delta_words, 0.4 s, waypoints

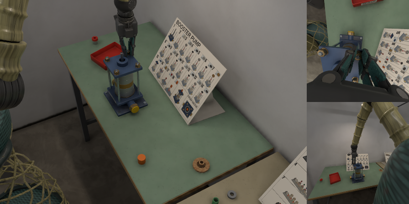R -108 872 1169, -1 100 0, 95 1 30, 16. Base. Camera 1112, 0 71 70, 100 0 0

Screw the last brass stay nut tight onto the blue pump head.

R up 2 near 1 ccw 11 open 11 B500500500
